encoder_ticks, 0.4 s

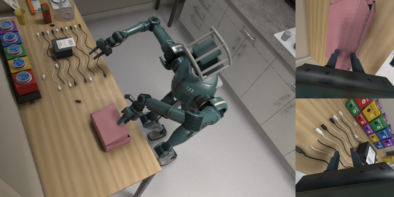R joints 120 100 -117 114 -115 45 -35, 480 -495 107, 79 -6 -62, 51 -51 70, 34. L joints 129 12 -125 106 -93 57 4, 505 29 116, 54 1 -84, -84 -2 -54, 38. Torso joints 329. Base. Camera 871 579 1415, -37 -41 -83, -88 45 17
3409,3188,712,3339,739,2563,1652,34,3515,2184,630,3252,986,2695,2092,38,329,0,0,2048

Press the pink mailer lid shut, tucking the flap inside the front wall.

3436,3208,688,3110,1010,2456,1076,34,3508,2187,634,3242,1006,2697,2072,38,329,0,0,2048
